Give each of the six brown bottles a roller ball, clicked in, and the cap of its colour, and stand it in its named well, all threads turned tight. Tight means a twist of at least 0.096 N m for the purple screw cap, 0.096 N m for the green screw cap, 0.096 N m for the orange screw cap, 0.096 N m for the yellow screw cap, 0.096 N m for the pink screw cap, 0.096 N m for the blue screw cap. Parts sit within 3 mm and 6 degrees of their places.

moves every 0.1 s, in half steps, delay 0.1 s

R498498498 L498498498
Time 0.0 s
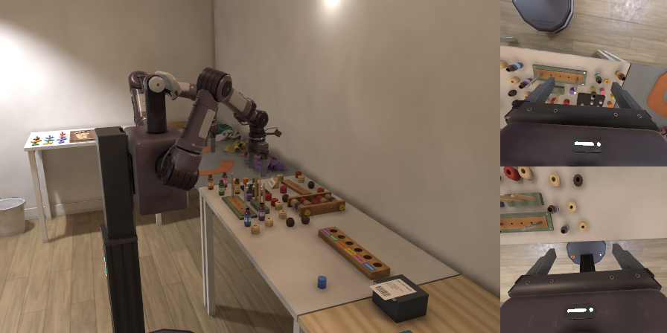C518 R506637659500600500539500408110e469542588 L450636744500600500461500592110e377556724

R498496496 L498494496
R500486496e502488504 L498486496e504486502
R500472496e504474504 L500472496e504472502
R498460498e502464504 L498460498e506462502
R498452498e500460504 L498452498e506458498
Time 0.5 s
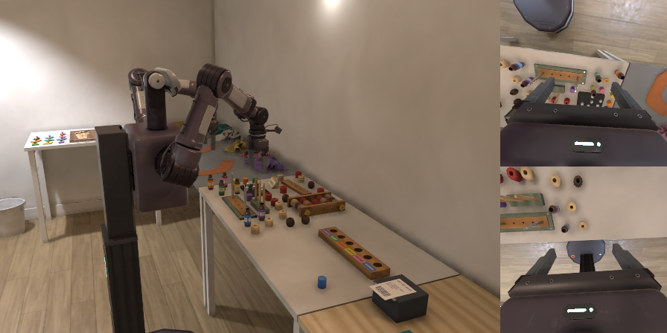C518 R506633659500600500539500408110e469539588 L450632744500600500461500592110e377553724

R498446498e498458502 L498446496e504454496
R498452496e500460502 L498452496e504456498
R500458496e502462504 L498458498e506460502
R500462496e502462504 L500460498e506460502
R498464498e504462506 L500460498e506460502
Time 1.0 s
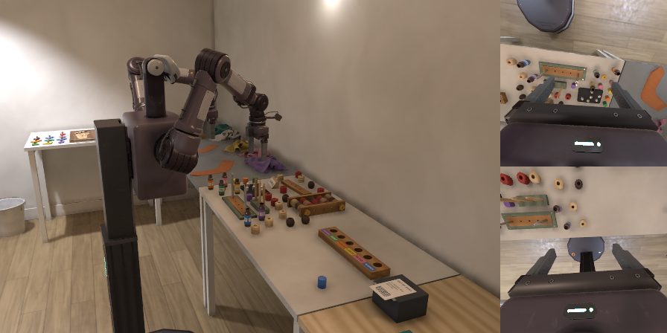C518 R506620659500600500539500408110e469527587 L450619744500600500461500592110e377541723

R498462498e504462506 L498460496e504460502
R498460498e504462504 L498460496e504460502
R498456496e502462504 L498456496e504458500
R498458496e502462504 L498458496e504460502
R500460496e502462504 L498460498e504460502
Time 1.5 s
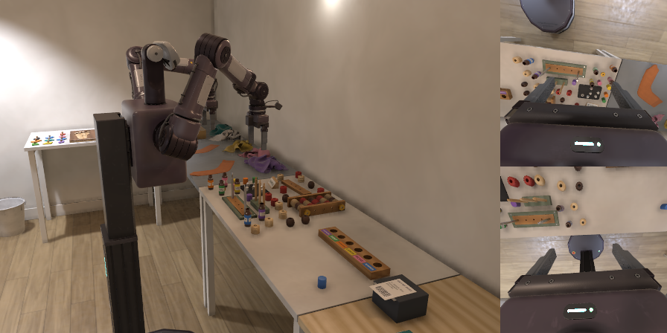C518 R506609659500600500539500408110e469516587 L450608744500600500461500592110e377530723

R500460496e502462506 L498460498e506460502
R498460498e502462504 L498458498e506460502
R498464498e504464506 L498464496e504462504
R498474496e508468508 L498474496e504466506
Re506482506
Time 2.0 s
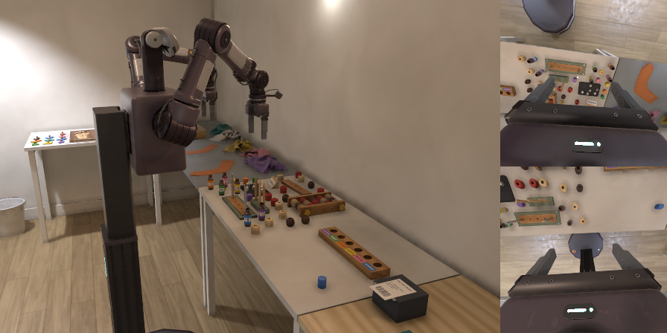C518 R506599659500600500539500408110e469505588 L450598744500600500461500592110e377519723

L500496496
hold
hold
hold
R512502493500516500460
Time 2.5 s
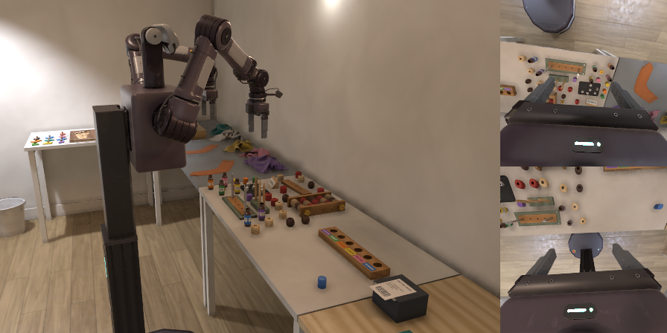C518 R506598659500600500539500408110e469503588 L450597744500600500461500592110e377517724

R526516489500534500460
R532550489502554500460
R530578489502566500500e568540511
R524578491500564500500e572546509
R516560493500554498460e560542507
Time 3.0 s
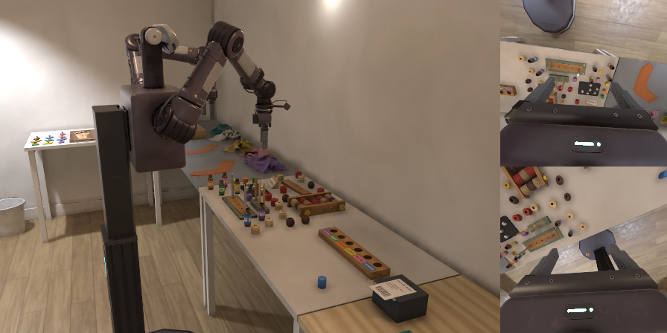C518 R513611657499600500496500400093e479508589 L450597744500600500461500592110e377517724

R504532494500530498460e536526504
R498508494500510498460
R496496496500500500464
hold
hold
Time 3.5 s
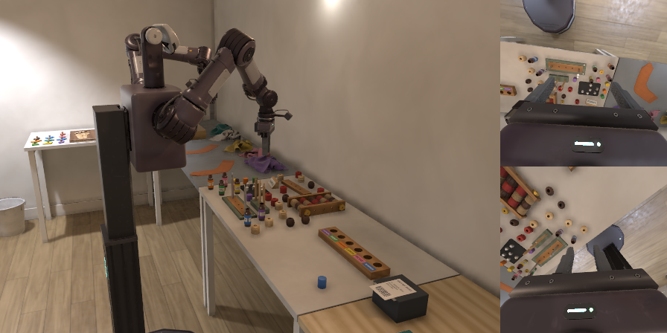C518 R514617656500600500477500403031e487513589 L450597744500600500461500592110e377517724

hold
hold
hold
R496498494
hold
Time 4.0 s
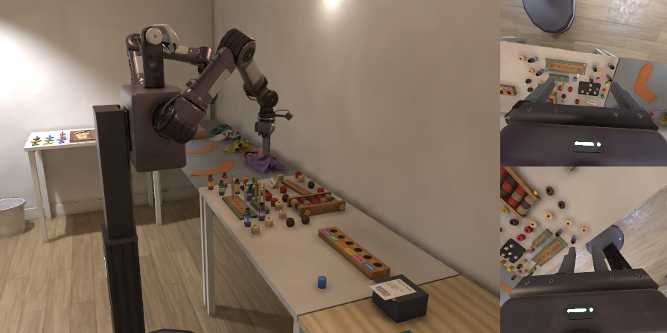C518 R515617656500600500477500403030e487513589 L450597744500600500461500592110e377517724

hold
hold
hold
R498498496 B502502503
B506508513
B512516527
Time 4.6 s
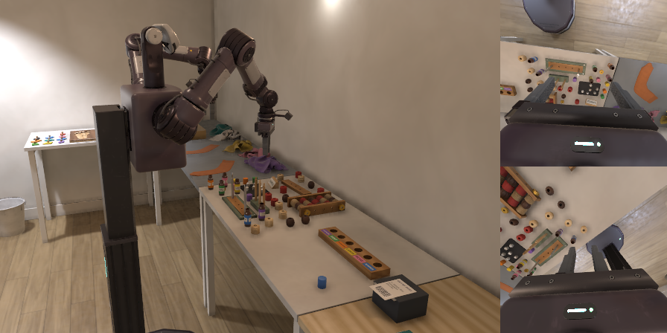C518 R514617656500600500477500403030e487513589 L450597744500600500461500592110e377517724

B519524541
B524531552
B528538561
B531542568
B532544572
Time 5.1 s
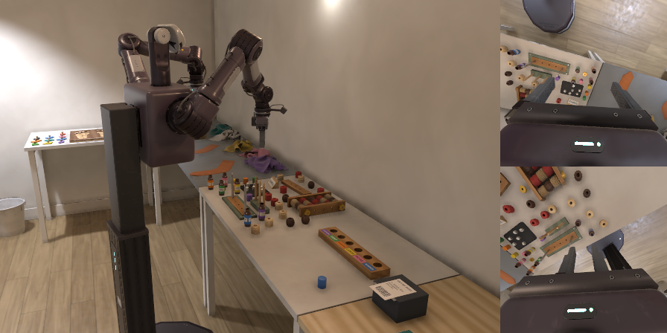C518 R511617691499600500494500400030e494513621 L432597767500600500446500584110e364517736

B531544572
B530542570
L496496492 B528539565
B526535558
B521528547
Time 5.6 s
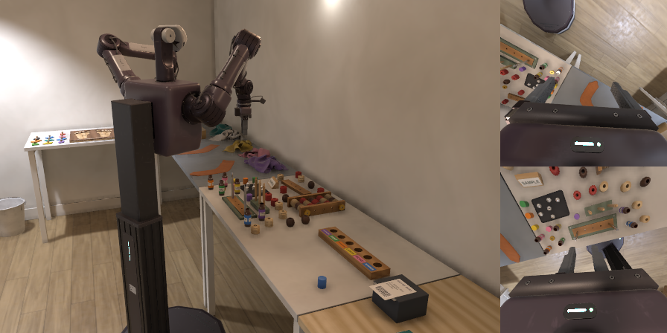C518 R490617747500600500521500402030e494513673 L394597799500600500425500567110e337517749

B516520535
B510512521
hold
hold
hold
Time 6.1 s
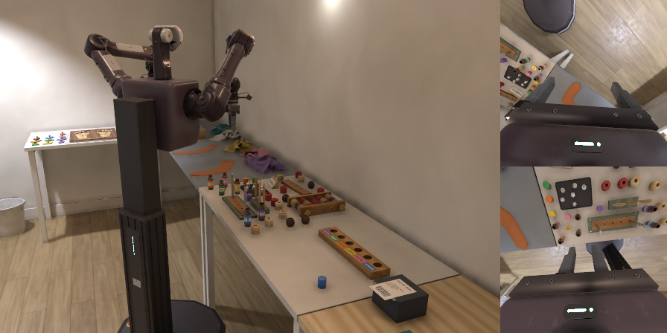C518 R477617768500600499532499405030e491513695 L376597809500600499418500558110e325517752

hold
hold
hold
hold
hold
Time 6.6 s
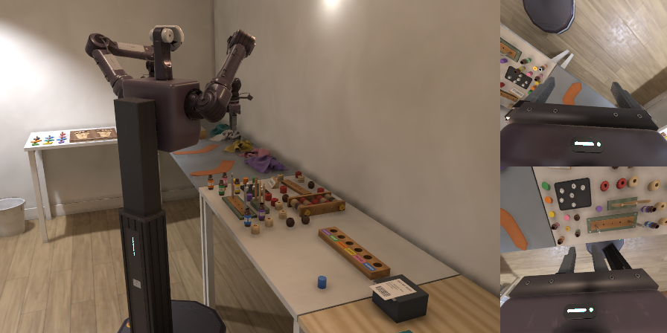C518 R478617767500600500532500405030e490513696 L377597808500600500418500558110e326517753

hold
hold
R518514501500512500500e515520515
R536534510500528500500e537540524
R549564514500544500500e563570535
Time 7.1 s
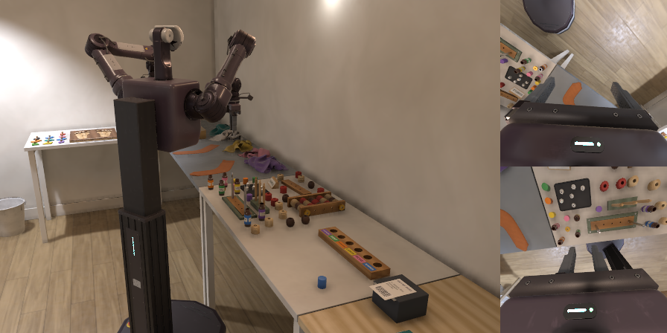C518 R479618767500600500528500404030e492515696 L377597808500600500418500558110e325517753

R556590512500554500500e576598539
R556604508500560500500e567604535
R552604506500560500500e553602528
R548602506502560498500e537594526
R546604506502560498500e523590525
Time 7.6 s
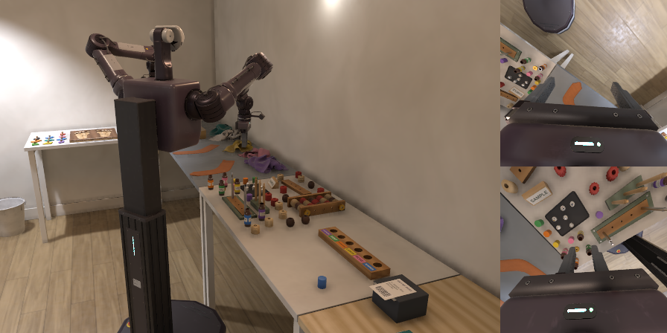C518 R494642771499600499478499402030e509539704 L377597808500600500418500558110e325517753

R546604510500560498500e517594521
R546606510500560500500e511598518
R546608508502560500500e505596514
R544604508502560498500
R538594508502560498500
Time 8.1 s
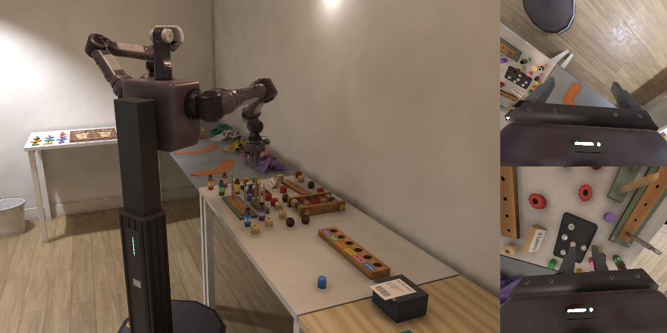C518 R507672774499600499428499431030e514564709 L377597808500600500418500558110e325517753

R532580507502558500500
R522560505502552500500
R516540503502542500500
R508520500502524498500
hold
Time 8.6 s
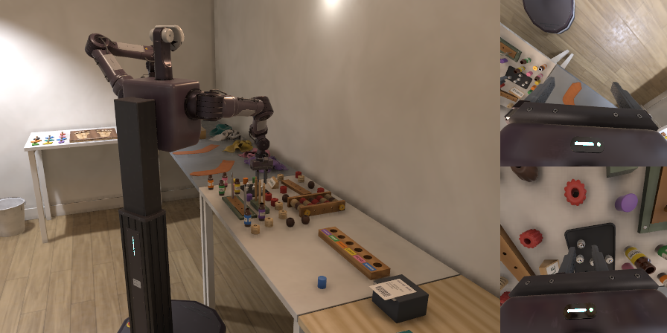C518 R515692775499600500403499475030e510582712 L377597808500600500418500558110e325517753

R500498498500500500500
hold
hold
hold
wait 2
R498496496
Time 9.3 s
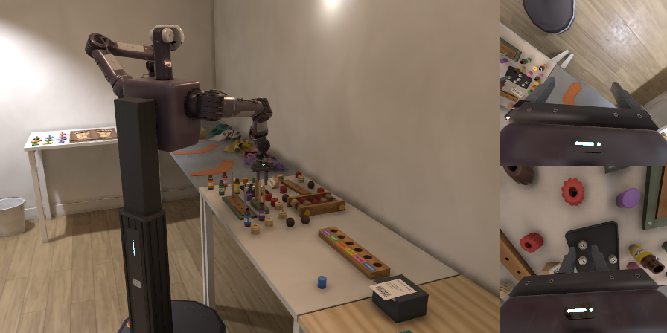C518 R515693776500600500402500479030e509583712 L377597808500600500418500558110e325517753

hold
hold
hold
R502520500
R504540502
R502538500
